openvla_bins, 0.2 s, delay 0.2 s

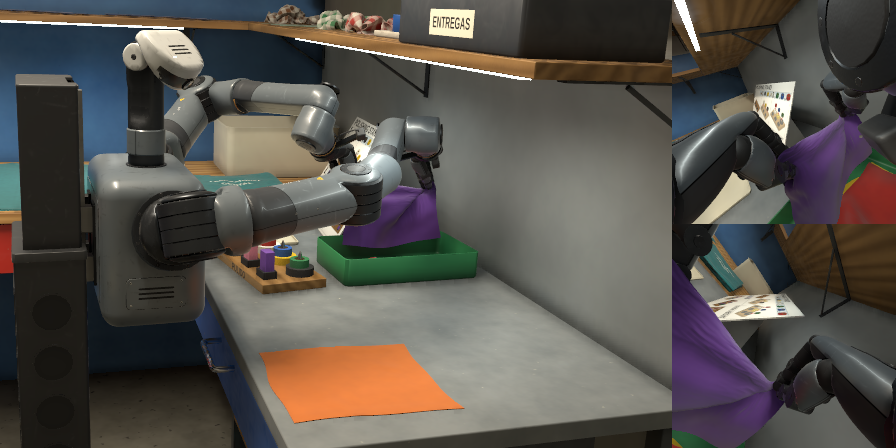R 204 -93 1933, 26 76 60, -9 -60 80, 0, tips 14 41 122, 23 46 123, 6 54 122, -14 43 56. L 43 -86 1873, 35 82 46, -6 51 -86, 0, tips 17 -36 123, 24 -50 125, 6 -45 123, -14 -43 56. Base. Camera 549, 5 -97 -24

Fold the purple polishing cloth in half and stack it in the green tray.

128 128 128 129 128 128 1 128 128 128 128 128 128 128 128 128 128 128 128 128 128 128 128 128 128 0 128 128 128 128 128 128 128 128 128 128 128 128 128 128 128
